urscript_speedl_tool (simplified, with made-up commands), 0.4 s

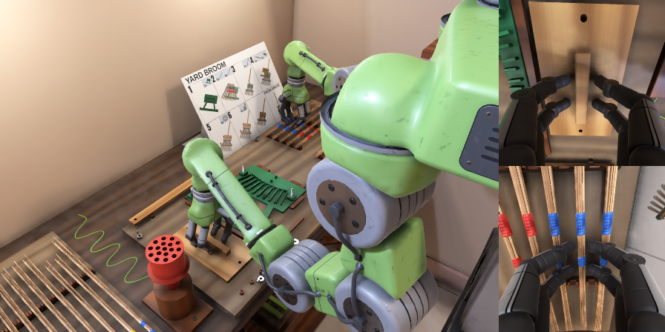R 149 706 1206, 0 100 1, -77 -1 63, 14, tips 18 -15 147, 18 15 146, -18 14 147, -18 -15 147. L -105 705 636, 0 100 0, -64 0 -77, 30, tips 18 23 147, 18 -23 147, -18 -23 147, -18 23 146. Base. Camera 748, -1 60 80, 100 2 0

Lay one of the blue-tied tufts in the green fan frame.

right: speedl(in_tool([0.000, 0.000, 0.000, 0.00, 0.00, 0.00]), a=5)
right: rq_move(255)
right: set_thumb([0.000, 0.016, -0.002])
right: set_index([0.000, -0.017, -0.002])
right: set_middle([0.000, -0.018, -0.002])
right: set_ring([0.000, 0.019, -0.002])
left: speedl(in_tool([0.000, 0.000, 0.000, 0.00, 0.00, 0.00]), a=5)
left: rq_move(216)
left: set_thumb([0.000, -0.016, -0.001])
left: set_index([0.000, 0.014, -0.001])
left: set_middle([0.000, 0.013, 0.000])
left: set_ring([0.000, -0.012, 0.000])
set_base([0.000, 0.000, 0.000])
